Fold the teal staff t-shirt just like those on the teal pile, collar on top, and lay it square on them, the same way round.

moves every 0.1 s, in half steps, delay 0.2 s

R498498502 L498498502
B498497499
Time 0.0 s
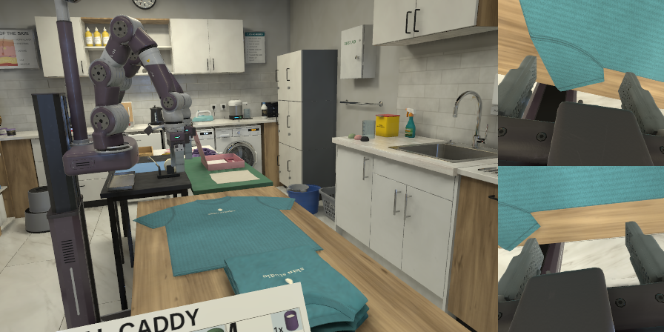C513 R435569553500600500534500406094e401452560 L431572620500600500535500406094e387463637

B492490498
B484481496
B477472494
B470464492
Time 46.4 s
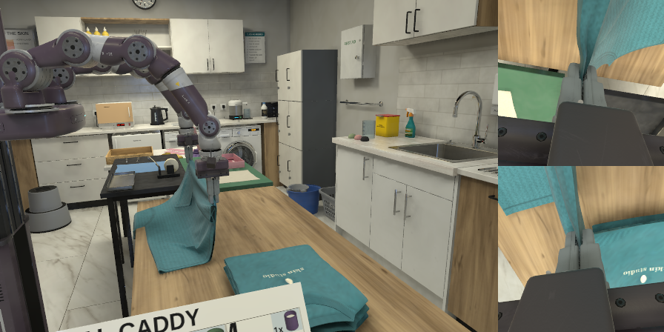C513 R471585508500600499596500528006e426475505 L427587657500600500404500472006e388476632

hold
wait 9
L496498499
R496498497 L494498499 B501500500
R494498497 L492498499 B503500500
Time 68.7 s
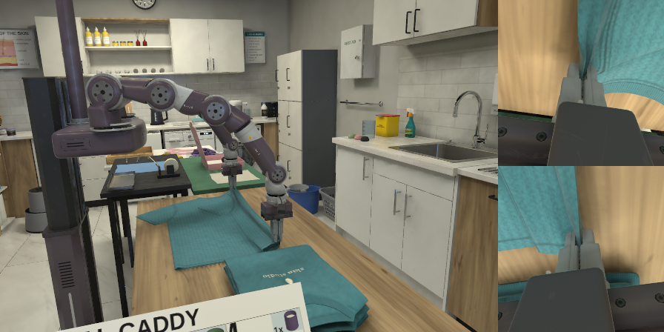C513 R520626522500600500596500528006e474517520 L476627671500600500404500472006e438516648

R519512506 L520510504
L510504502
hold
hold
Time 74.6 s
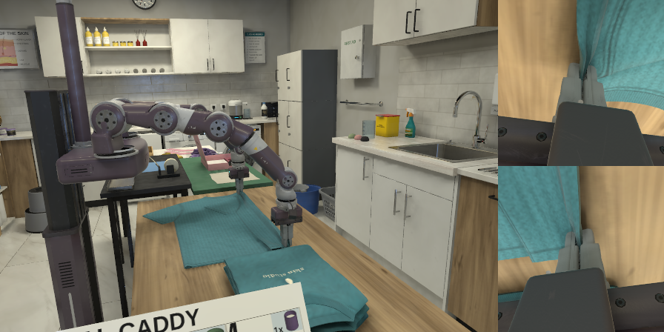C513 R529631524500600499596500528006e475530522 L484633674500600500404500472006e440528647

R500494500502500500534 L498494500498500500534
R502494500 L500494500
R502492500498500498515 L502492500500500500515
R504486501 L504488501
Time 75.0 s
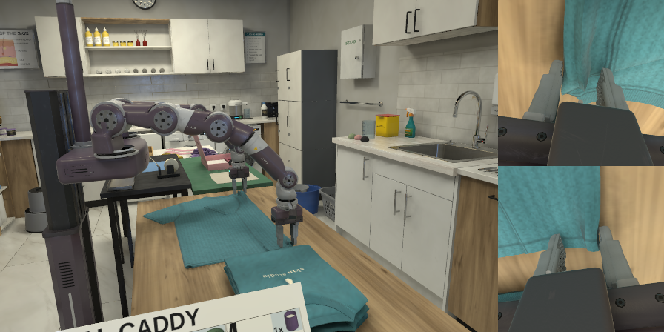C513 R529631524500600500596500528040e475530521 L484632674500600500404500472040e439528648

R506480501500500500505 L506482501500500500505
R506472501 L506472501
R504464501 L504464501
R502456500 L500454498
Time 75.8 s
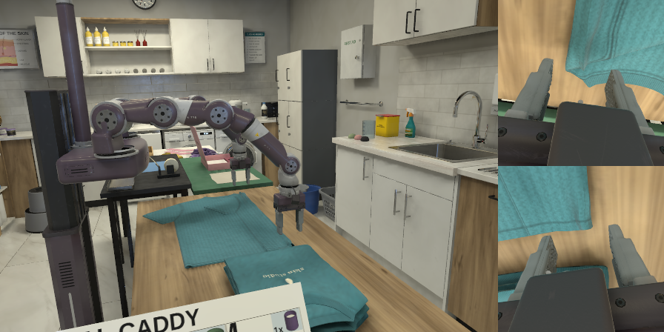C513 R531618525500600500596500528060e476520522 L486620674500600500404500472061e440519648

R448452484 L448452486
R434462481 L434462481
R430472481 L430472481
R452484487 L454486487
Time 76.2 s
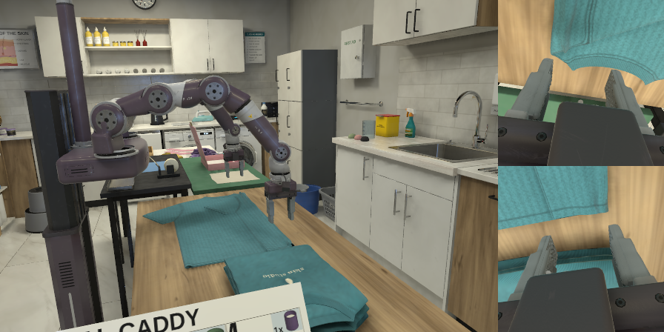C513 R522607522501600500596499527060e474502521 L477609672501600500404500472061e437501648

L483496495
hold
hold
hold
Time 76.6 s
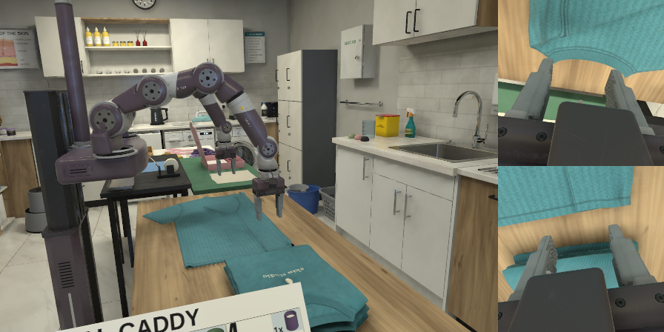C513 R514605520500600500596500528060e471493519 L469606670500600500404500472061e434493647

hold
hold
R496498499
L498498500
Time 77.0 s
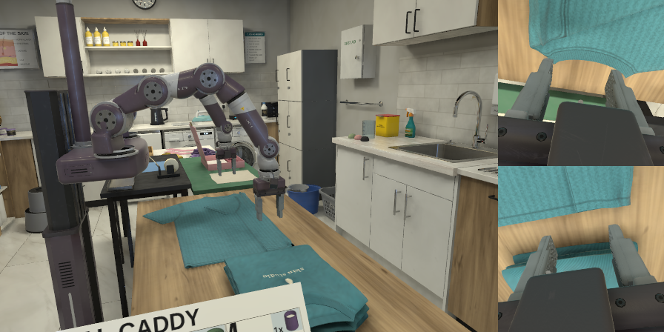C513 R514605520500600500596500528060e471494519 L470606670500600499404500472061e434493647

hold
hold
hold
B497497500
B487490500
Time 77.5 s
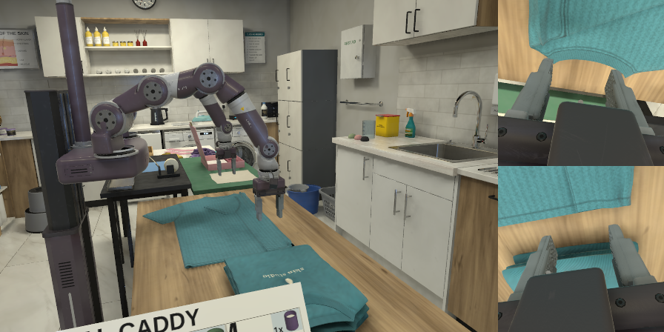C513 R514605520500600500596500528060e471493519 L470606670500600499404500472061e434492648

B475480500
L492492490502500498500 B467472500
B463469501
R497498493 L497494493 B465471501
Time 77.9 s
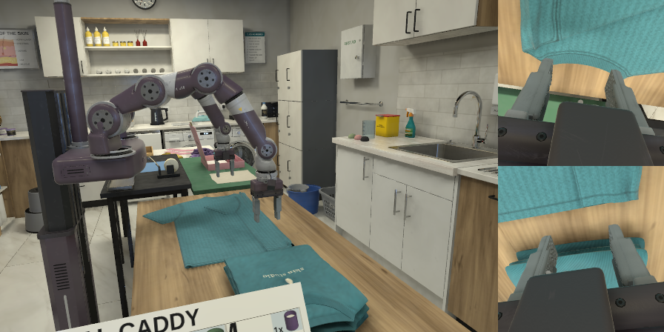C513 R511605516500600499596501528060e466493513 L466607665499600499404499472061e430492642

B473478500
B486488500
hold
hold
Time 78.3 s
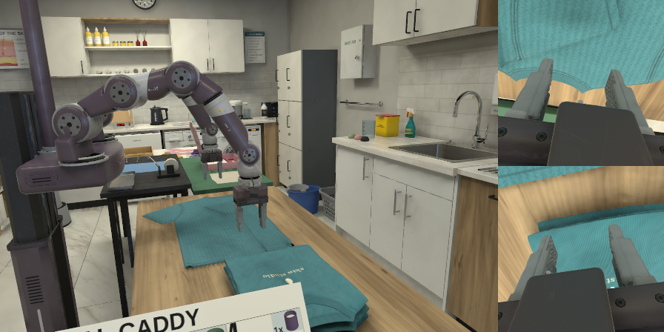C513 R498604497500600501596500528060e456494498 L453605647500600501404501472061e419492626

hold
hold
hold
hold
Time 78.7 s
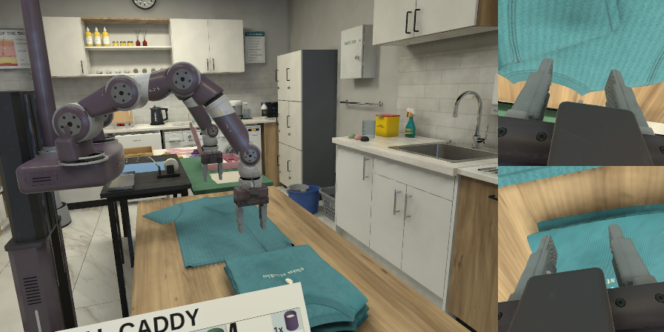C513 R500605499500600500596500528060e455494497 L455607648500600500404500472061e419493625

hold
hold
hold
R498498500500500500486 L498498500500500500486
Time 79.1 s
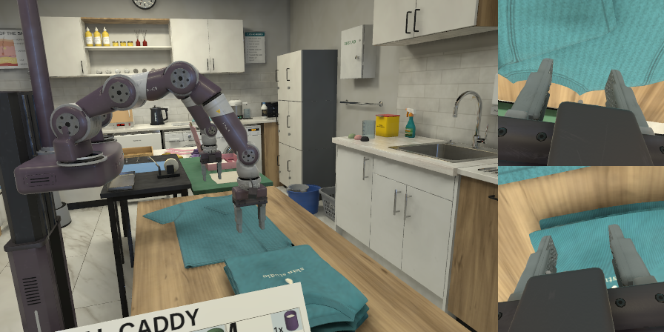C513 R499605497500600500596500528060e455493497 L454606647500600500404500472061e419492625

R494498499 L493498497
R492498499 L489498496
R488500500 L485498493
R484500501 L480500490
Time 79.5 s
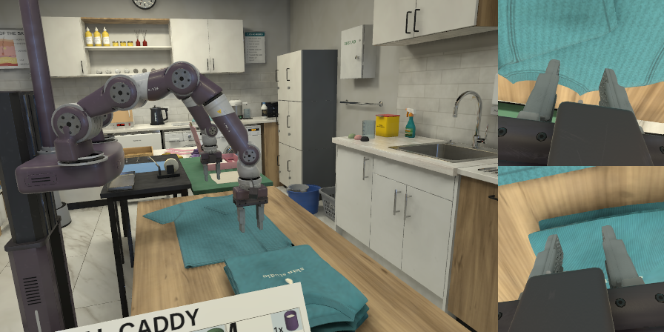C513 R499605498500600500596500528046e455493497 L453606647500600500404500472047e419492625

R477500502 L470502486
R473502503 L462504485
R469504502 L459504482
R467504504 L451504478
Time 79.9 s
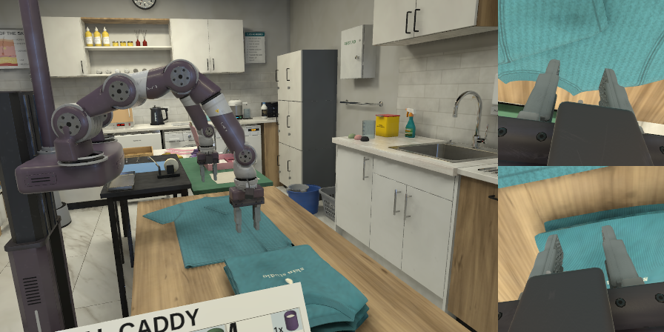C513 R496605498500600500596500528046e455492497 L449607645500600500404500472047e418490625

R462506505 L447506478
R458508504 L442508475
R455510504 L438512474
R455510504 L436514472
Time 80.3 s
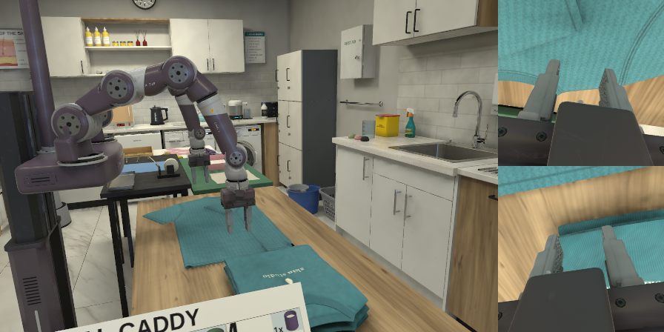C513 R489607499500600500596500528046e453490498 L439608641500600500404500472047e415487625

R452516505 L434516471
R452518505 L432518471
R450520505 L430522470
R452522505 L432524471
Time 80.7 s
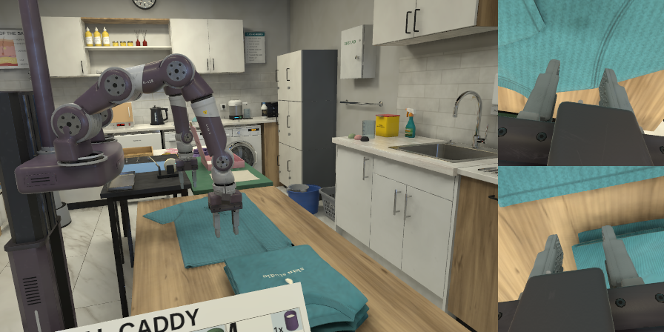C513 R479610500500600500596500528046e452489499 L425611634500600500404500472047e413485626

R454524506 L435526469
R455526504 L434528471
R455528504 L438528474
R458528504 L442528475
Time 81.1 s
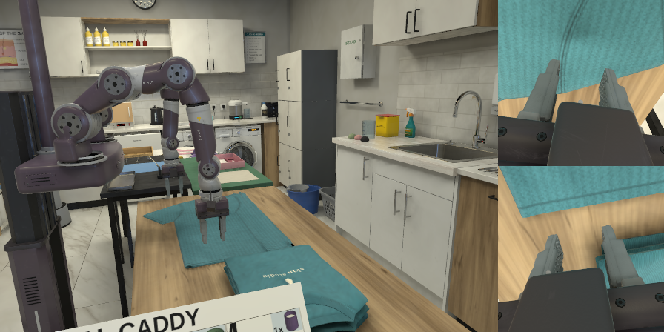C513 R469615502500600500596500528046e452491500 L411617628500600500404500472047e412490629

R461526503 L446528475
R465524503500500500500e509522508 L449526478e496524509
R469522502 L455522481e490538510
R473520501 L463520483e493536517
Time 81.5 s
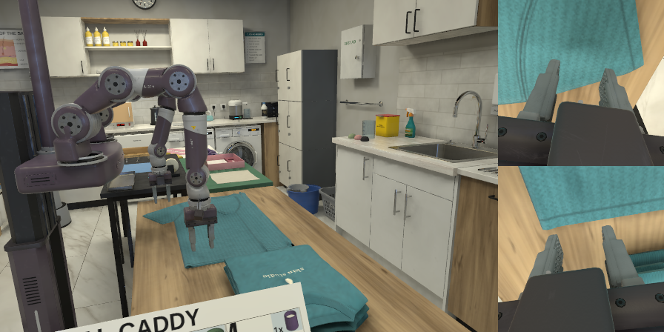C513 R460622503500600500596500528046e452496502 L398623622500600499404500472047e411498634

R477516502 L468516486
R481512503 L474512489
R488506500 L481508492
R492504499 L489504496502500500500
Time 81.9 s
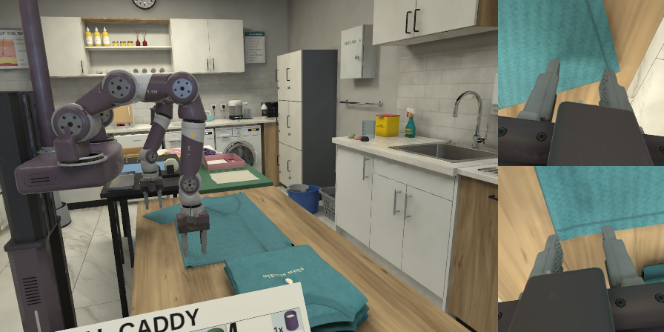C513 R454627504500600500596500528046e453500504 L390628618500600499404500472047e409506637

hold
R498500500 L498500498
hold
hold
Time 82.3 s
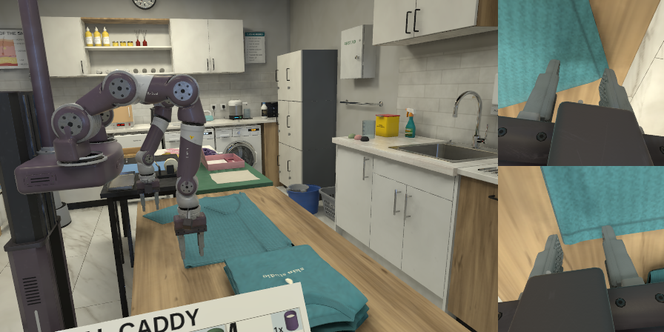C513 R452628504500600500596500528046e454502504 L387629617500600500404500472047e408509638

hold
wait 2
R500500498 L500500498
hold
hold
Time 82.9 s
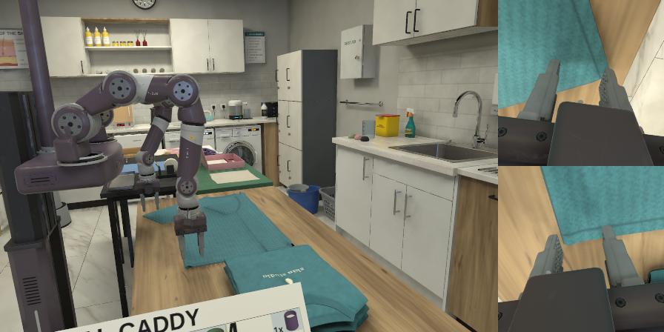C513 R452628504500600500596500528046e454502504 L387630617500600500404500472047e408509638

L498498500
R498498500
hold
R498502500 L498502500
R500506500 L498504500
R500508500 L496508499
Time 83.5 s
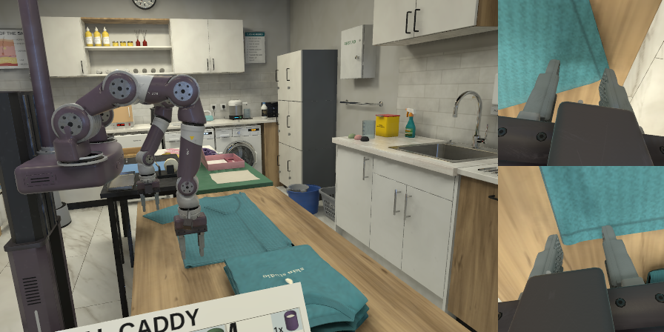C513 R452628504500600500596500528046e454502504 L388630617500600500404500472047e408509638

R500510500 L496510501
R500514500 L496512501
R500514500 L494514499
R500514500500500498500 L494516499
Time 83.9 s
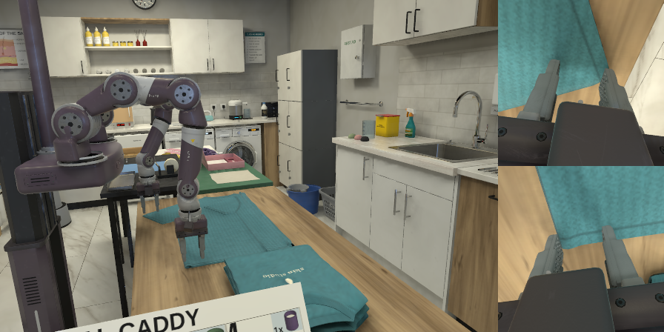C513 R453631504500600500596500528046e454504504 L387632618500600500404500472047e408511638

R500514500 L494514501
R500512500 L494512501
R500508500 L496508501
R498506500 L498506500
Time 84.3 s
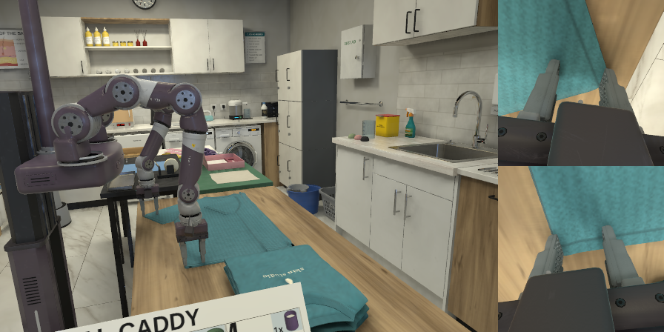C513 R453634504500600500596500528046e455507505 L386636618500600500404500472047e407515639

hold
R498500500
hold
hold
hold
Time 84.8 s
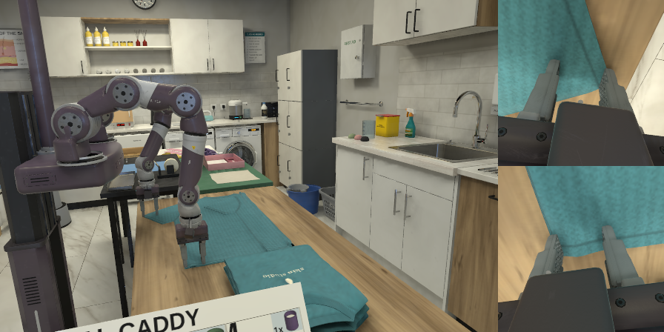C513 R453635504501600500596499528046e455509505 L386636618500600500404500472046e407516640

hold
R498502500 L498506500500500500500
R498504500500500500495 L498506500500500500494
R500504500 L500504500
R502504500500500500491 L504504503500500500495
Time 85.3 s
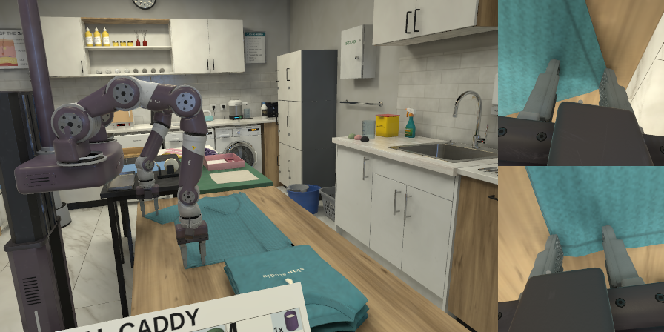C513 R453635504501600500596499528046e455509505 L386636618500600500404500472046e407516640

R504504501 L506506503
R506502501500500502496 L506506501500500498495
R507504503 L508504501
R506504503500500500495 L507504503502500500495
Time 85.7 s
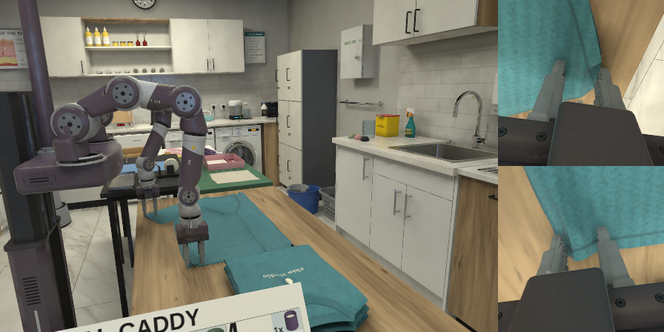C513 R454635504501600500596499528035e455509505 L386636618499600499404499472036e407516640

R506504501 L507506503
R506504501500500500495 L508506501500500498495
R508504501 L508504501
R506504501500500500495 L507504503500500500495
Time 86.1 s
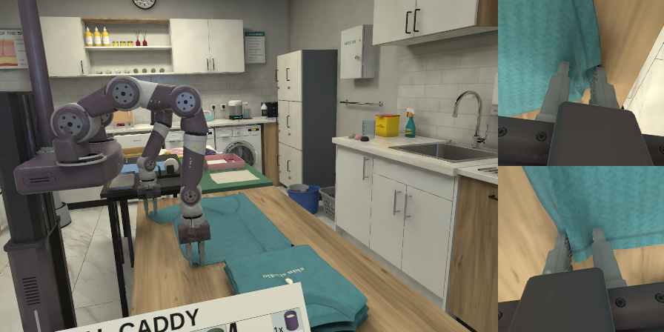C513 R455635505501600500596500528026e455509505 L387636618499600500404499472026e408515639

R508504501 L507506503
R506504501500500500492 L508506501502500498492
R509504504500500500492 L512504502502500498492
R509504504 L511504504
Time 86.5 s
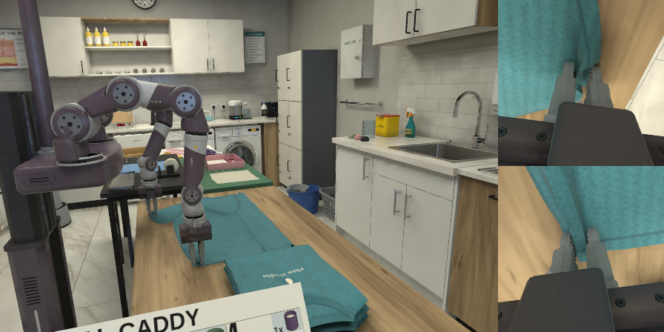C513 R456635505501600500596500528016e455509505 L388636618499600499404499472016e409515638

L507506503500500500495
hold
L504504501
hold
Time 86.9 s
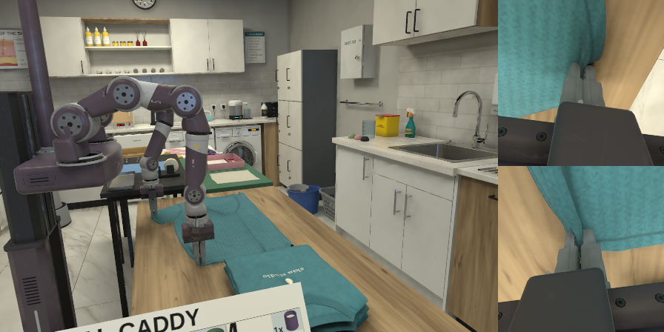C513 R458635506500600500596500528007e455509506 L390636619499600500404499472004e410514637

hold
R502500498502500500500 L502496500500500498500
R502496498 L504484501501502496500
R500492498500500500495 L502476500
R498490500500500500500 L500472500
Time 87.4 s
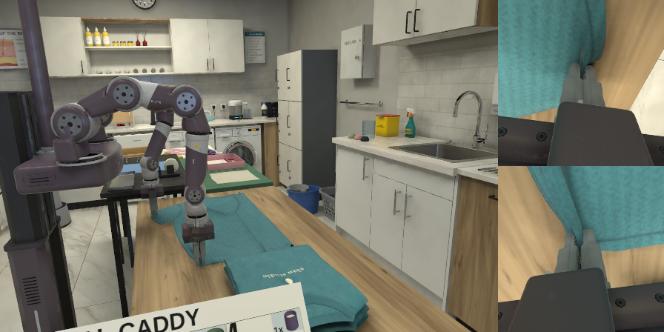C513 R458635506500600500596500528007e455509505 L390636619500600500404500472004e410514637

R498490500 L502470500
R500490500 L506468501
R502490500 L510468502
R504488501 L512466502
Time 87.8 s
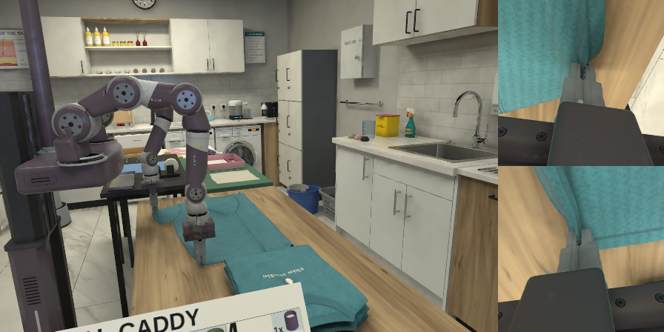C513 R458634506500600500596500528003e455507505 L391630619501600500404501473004e409508637

R504488499 L516464503
R504488501 L520462504
R506488501 L525462507
R508488501 L529462508
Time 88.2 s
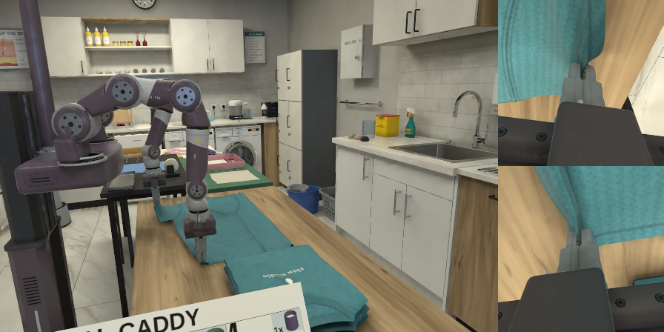C513 R459631506500600500596500528003e455505505 L394622620501600500404501473004e409498634

R510488502 L533462508
R510488502 L539462509
R512488502 L545464511
R512488502 L548466513
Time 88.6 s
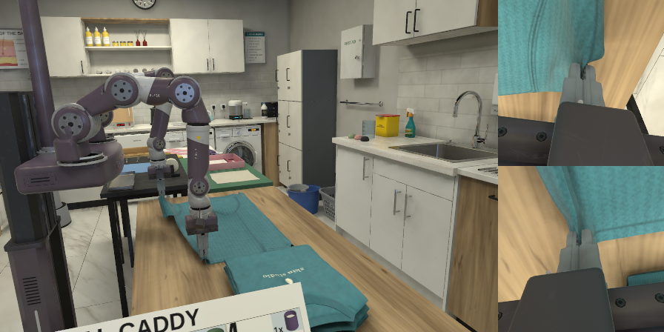C513 R461629506500600500596500528003e454503505 L401614622501600500404501473004e409488629

R513490505 L554468516
R515490505 L556472515
R514492503 L550480514
R512494502 L542486512
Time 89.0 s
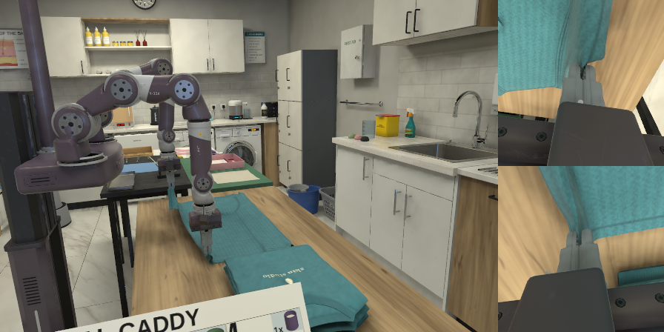C513 R464626507500600500596500528003e454501506 L412607625501600500404501473004e409479623

R510496502 L541488512
R511496504 L550490514
R515496505 L560492516
R519496506 L568494517
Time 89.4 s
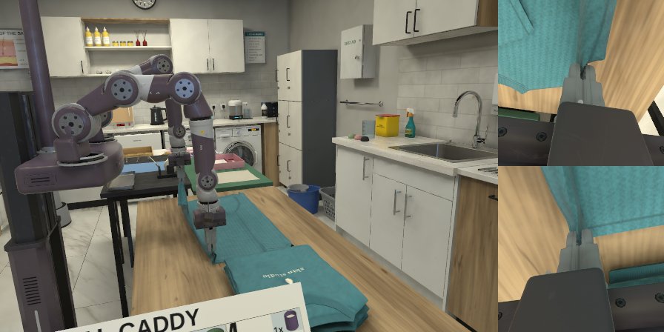C513 R467625508500600500596500528003e454500506 L423603628500600500404501473004e411477621

R519496506 L568498517
R512498502 L544500513
hold
L498498500
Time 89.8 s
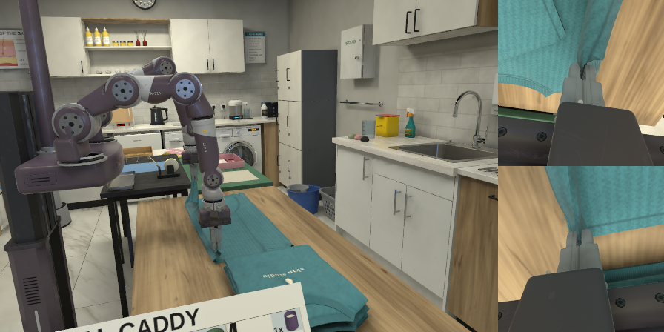C513 R471625509500600500596500528003e454500507 L437602632500600500404500473004e414480619

hold
hold
hold
hold
